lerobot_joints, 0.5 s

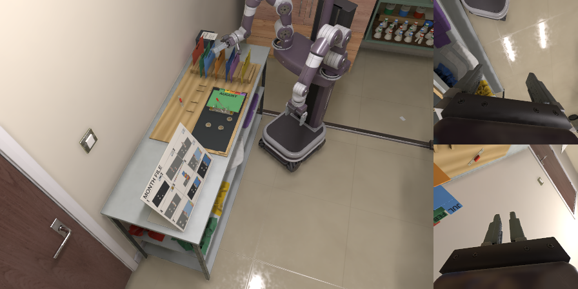R joints 40 7 34 127 -33 -71 38, 462 -375 275, 98 -15 -16, 21 83 52, 20. L joints 7 12 36 101 0 32 -7, 403 229 113, 0 0 -100, 0 100 0, 94. Torso joints 690. Base. Camera 1416 864 1482, -34 -47 -81, -75 65 -6
{"right_j1.pos": 39.8, "right_j2.pos": 6.9, "right_j3.pos": 33.9, "right_j4.pos": 127.3, "right_j5.pos": -32.9, "right_j6.pos": -70.9, "right_j7.pos": 38.0, "right_grip.pos": 21, "left_j1.pos": 6.7, "left_j2.pos": 12.0, "left_j3.pos": 35.8, "left_j4.pos": 100.7, "left_j5.pos": 0.0, "left_j6.pos": 31.6, "left_j7.pos": -6.7, "left_grip.pos": 100, "t1.pos": 690.4, "forward.pos": 0.0, "left.pos": 0.0, "turn_left.pos": 0.0}

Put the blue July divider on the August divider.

{"right_j1.pos": 67.5, "right_j2.pos": 19.7, "right_j3.pos": 28.5, "right_j4.pos": 110.5, "right_j5.pos": -77.7, "right_j6.pos": -71.9, "right_j7.pos": 37.1, "right_grip.pos": 21, "left_j1.pos": 6.6, "left_j2.pos": 12.0, "left_j3.pos": 35.8, "left_j4.pos": 100.7, "left_j5.pos": -0.1, "left_j6.pos": 31.5, "left_j7.pos": -6.6, "left_grip.pos": 100, "t1.pos": 690.3, "forward.pos": 0.2, "left.pos": 0.1, "turn_left.pos": 0.0}
